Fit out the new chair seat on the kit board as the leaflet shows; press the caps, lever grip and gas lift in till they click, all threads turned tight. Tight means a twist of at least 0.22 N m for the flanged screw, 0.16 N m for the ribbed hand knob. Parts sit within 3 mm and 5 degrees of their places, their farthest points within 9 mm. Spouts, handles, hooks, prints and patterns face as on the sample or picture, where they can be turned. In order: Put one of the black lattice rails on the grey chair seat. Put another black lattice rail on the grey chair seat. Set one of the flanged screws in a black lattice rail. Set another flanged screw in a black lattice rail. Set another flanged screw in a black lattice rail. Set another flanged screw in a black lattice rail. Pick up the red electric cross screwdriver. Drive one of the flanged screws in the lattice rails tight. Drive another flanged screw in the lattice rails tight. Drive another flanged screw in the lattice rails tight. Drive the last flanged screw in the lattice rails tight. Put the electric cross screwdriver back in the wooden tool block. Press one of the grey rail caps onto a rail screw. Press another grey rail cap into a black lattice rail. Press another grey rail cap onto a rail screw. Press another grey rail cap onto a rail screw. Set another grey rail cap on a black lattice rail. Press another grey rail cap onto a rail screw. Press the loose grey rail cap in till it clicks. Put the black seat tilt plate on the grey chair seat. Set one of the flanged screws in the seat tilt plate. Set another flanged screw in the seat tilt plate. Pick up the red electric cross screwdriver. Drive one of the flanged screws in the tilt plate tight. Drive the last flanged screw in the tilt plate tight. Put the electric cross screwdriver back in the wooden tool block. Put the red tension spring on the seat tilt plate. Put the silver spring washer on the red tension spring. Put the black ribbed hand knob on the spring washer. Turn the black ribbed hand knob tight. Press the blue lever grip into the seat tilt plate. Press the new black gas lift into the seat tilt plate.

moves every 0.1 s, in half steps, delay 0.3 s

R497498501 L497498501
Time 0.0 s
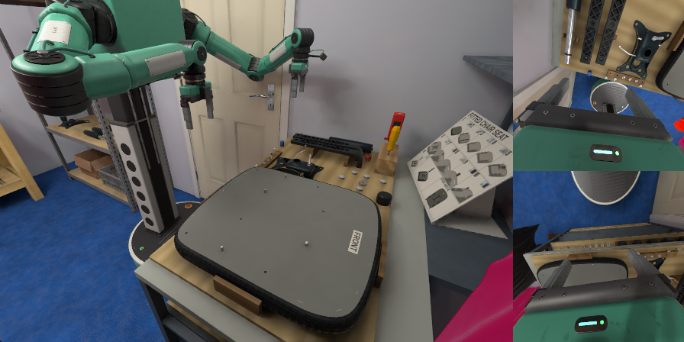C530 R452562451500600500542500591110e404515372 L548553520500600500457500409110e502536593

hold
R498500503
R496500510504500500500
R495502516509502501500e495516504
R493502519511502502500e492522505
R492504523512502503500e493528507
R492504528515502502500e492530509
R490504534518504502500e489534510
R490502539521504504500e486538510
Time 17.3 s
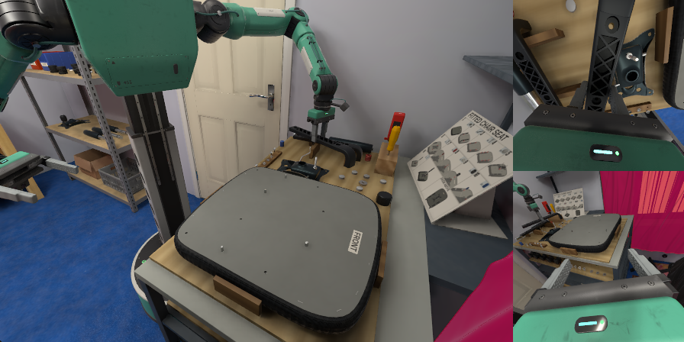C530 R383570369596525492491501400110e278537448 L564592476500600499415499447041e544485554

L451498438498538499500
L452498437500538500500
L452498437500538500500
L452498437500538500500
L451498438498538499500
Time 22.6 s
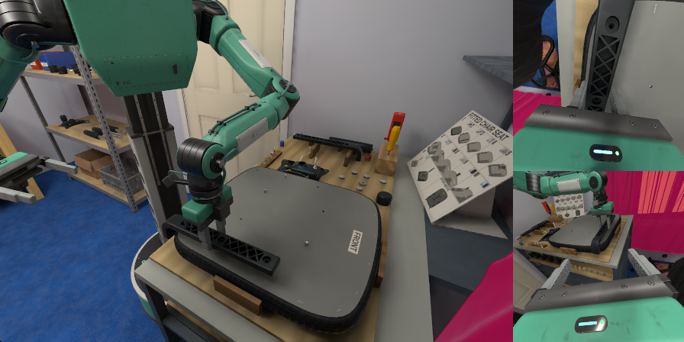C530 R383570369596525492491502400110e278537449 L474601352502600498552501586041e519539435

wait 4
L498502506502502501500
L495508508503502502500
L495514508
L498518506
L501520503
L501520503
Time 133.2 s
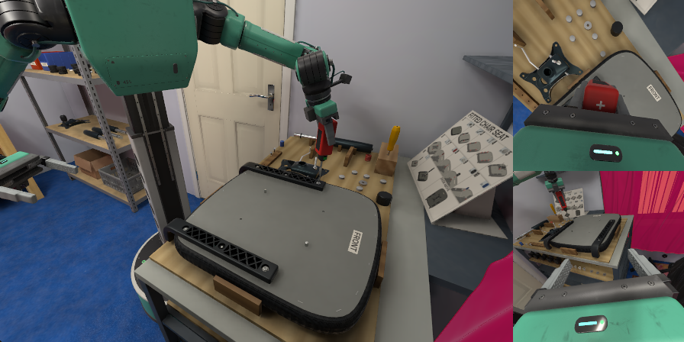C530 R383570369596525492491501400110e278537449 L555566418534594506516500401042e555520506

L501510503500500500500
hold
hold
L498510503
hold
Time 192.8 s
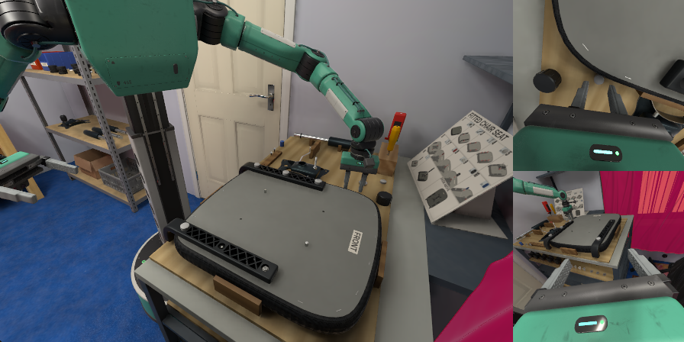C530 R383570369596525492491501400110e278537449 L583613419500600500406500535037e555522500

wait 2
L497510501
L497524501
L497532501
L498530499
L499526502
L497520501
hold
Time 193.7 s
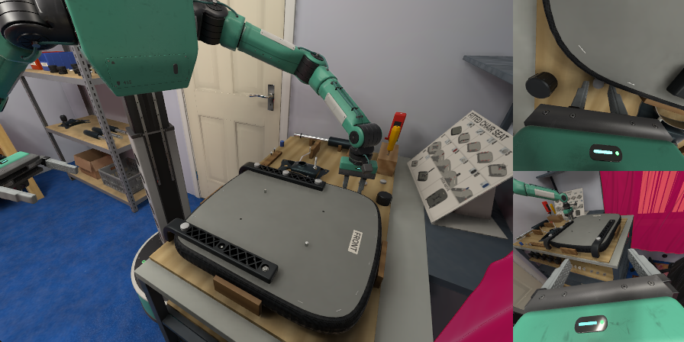C530 R383570369596525492491501400110e278537449 L583619418500600500406500535037e554524499

hold
hold
L499498502500500500463
hold
hold
hold
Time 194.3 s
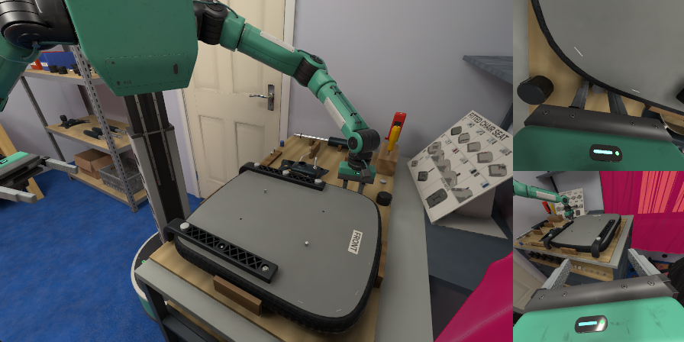C530 R383570369596525492491501400110e278537449 L583622418500600500406500535037e553527497

L499494502
L499486502
L497460498
L492422495e516460520
L482398491
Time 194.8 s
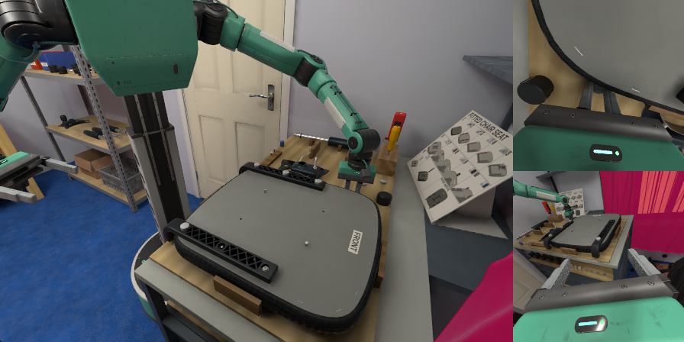C530 R383570369596525492491501400110e278537449 L583622418500600500406500535021e553527497

L469394482
L452404472
L436416462
L423434454
L416448446
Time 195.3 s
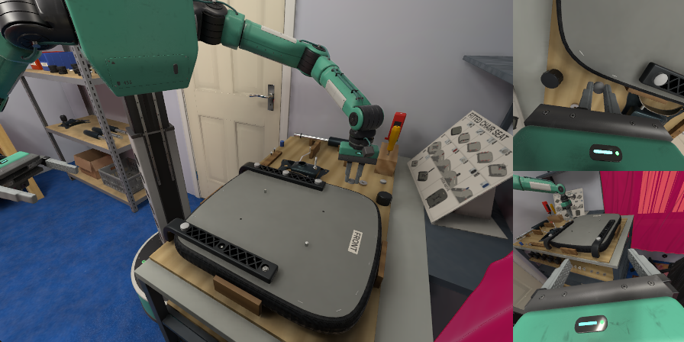C530 R383570369596525492491501400110e278537449 L578601415501600500406501535020e556518502

L410462443e500496455
L407472441
L404484442
L403492441
L404498442
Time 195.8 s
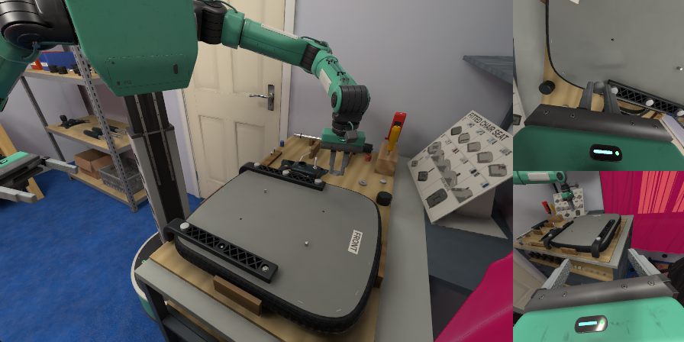C530 R383570369596525492491501400110e278537449 L558586402501600500406501535020e557515496

L404502442
L404506442
L404510442e471518422
L404510442
L405510440
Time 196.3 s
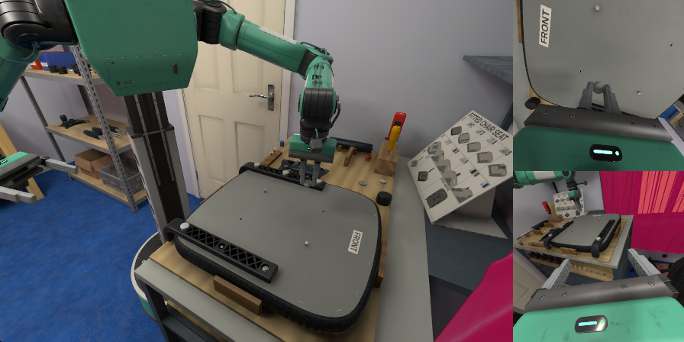C530 R383570369596525492491501400110e278537449 L533585386501600500406501535020e554520479

L404510442
L406510443
L406510443
L406510443e445512423
L408510444e441508425
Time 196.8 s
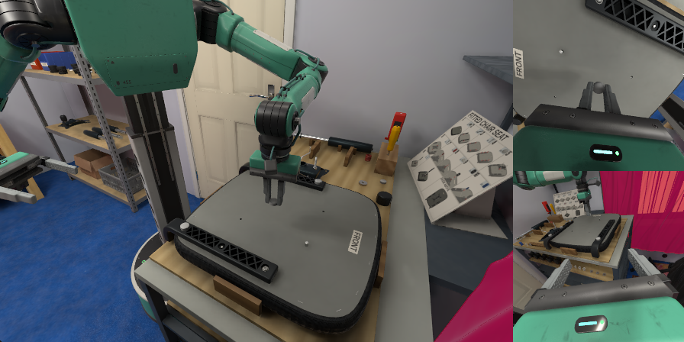C530 R383570369596525492491501400110e278537449 L508588370501600500406500535020e544525458

L412510444e437510432
L425518455e439512443
L445530467
L469532482
L487530494
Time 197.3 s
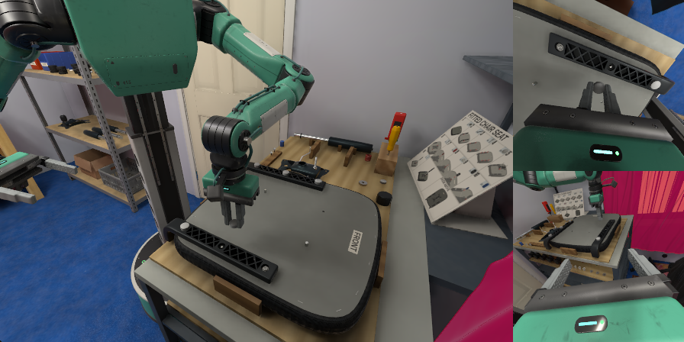C530 R383570369596525492491502400110e278537449 L484592354501600500406500535020e529529438

L499520502
hold
L501500503
hold
hold
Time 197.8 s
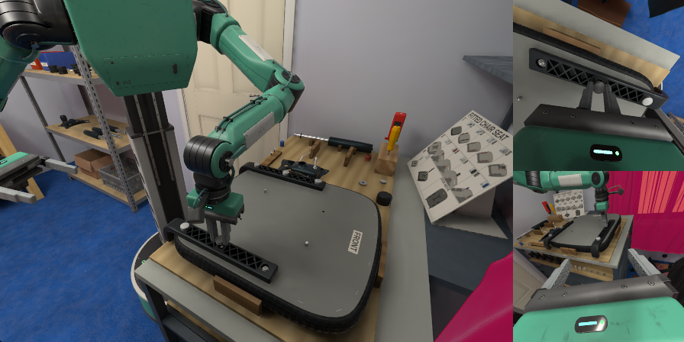C530 R383570369596525492491501400110e278537449 L478599350501600500406501535020e521533432

hold
L502498504
L504498505
hold
hold
hold
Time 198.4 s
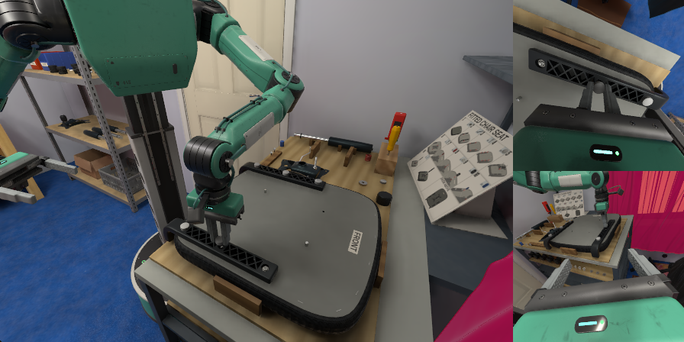C530 R383570369596525492491502400110e278537449 L478599350501600500406501535020e521533432

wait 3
L499508502
L498516503
L498522503
L501520503
L501522503
L501524503
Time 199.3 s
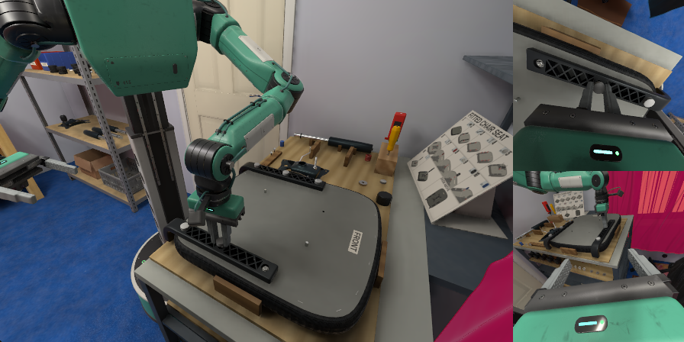C530 R383570369596525492491502400110e278537449 L478601351501600500406500535020e521534433

L501526503
hold
hold
hold
L501516503
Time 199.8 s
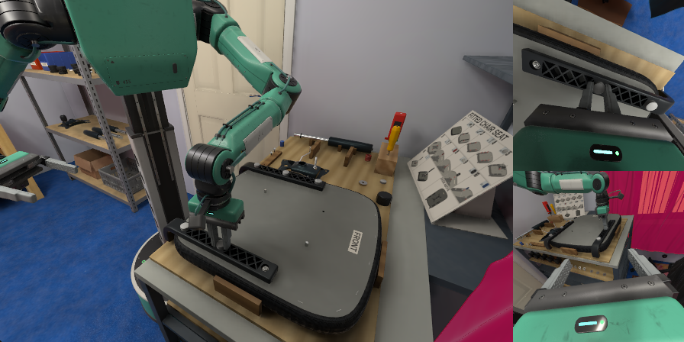C530 R383570370596525492491501400110e278537448 L478603350501600499406501535021e520535433

L501508503
L501502503
L501498503
L501496503
L501494503
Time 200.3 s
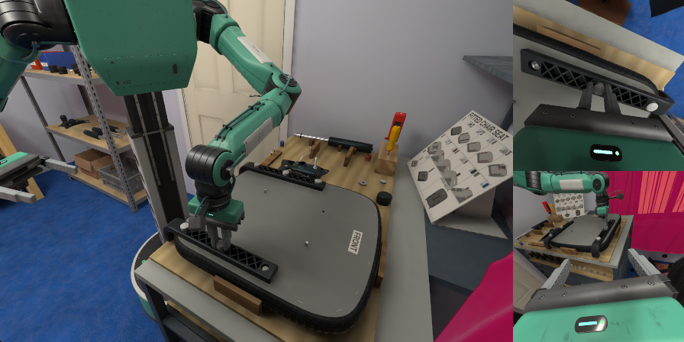C530 R383570369596525492491501400110e278537448 L478604350501600500407501535021e520535433

hold
hold
hold
hold
L501498503500500500516
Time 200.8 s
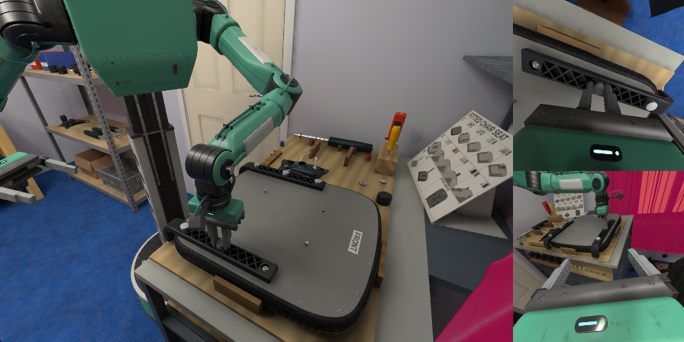C530 R383570369596525492491502400110e278537449 L478603350501600500406501535021e520535433

hold
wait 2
L501492503
L501482503
L509472508500502500500
L523466517500504500500
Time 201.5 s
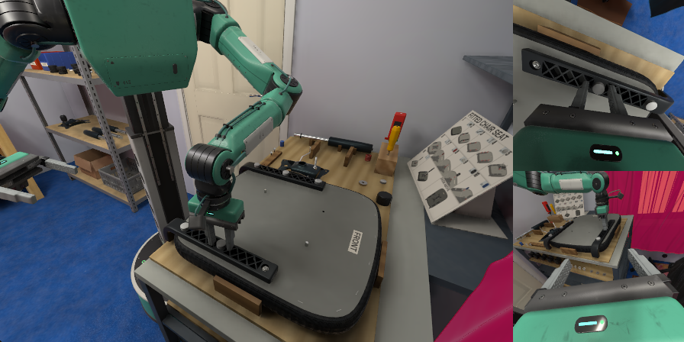C530 R383570369596525492491502400110e278537449 L478603350501600500406501535037e520535433

L546472532502508501500
L570486547503512499500e554482541
L587500557503514499500e560482555
L594502562503516499500
L595502563504516498500
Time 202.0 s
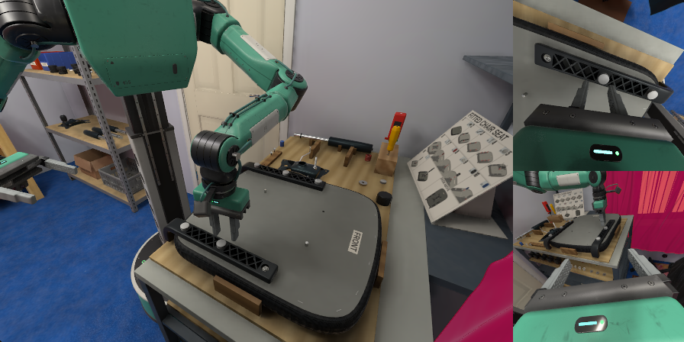C530 R383570369596525492491502400110e278537449 L483597354501600500408500538037e526532436

L595504563504516498500
L595504563504516498500
L595502563504516498500
L595502563504516498500e540476563
L595504563504516498500
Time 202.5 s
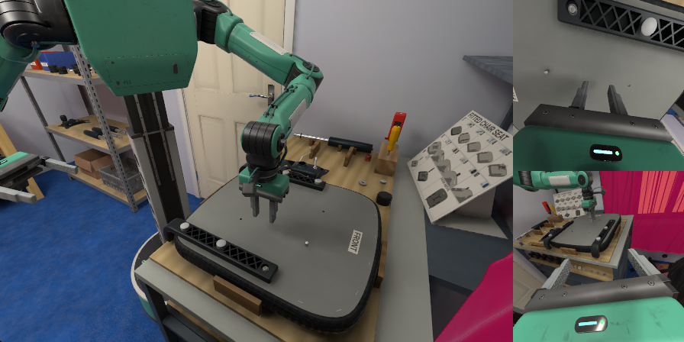C530 R383570369596525492491501400110e278537449 L507597369502600503414500551037e540528453

L598502562504516498500
L595504563504516498500
L596502561502516497500
L596504561502518497500
L596502561502516497500e520476555
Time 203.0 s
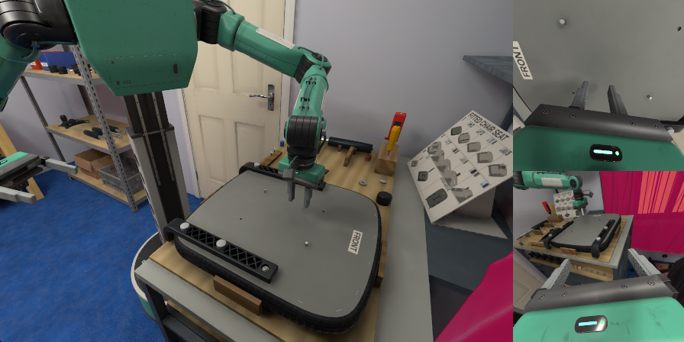C530 R383570369596525492491501400110e278537449 L532599385505600506423500563037e551523471

L595502563502516497500e517476551
L596502561502516497500e514480549
L595504563502516497500e511484547
L594502562502516497500e508484543
L596502561502516497500
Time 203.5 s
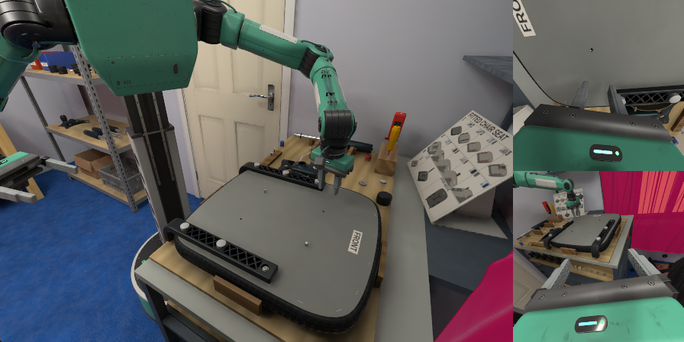C530 R383570369596525492491501400110e278537449 L557600401508599507433500574037e556517486

L596502561502516497500
L595502560502516497500
L594502562503516495500
L595502560502516494500
L595502560500516496500e502490520
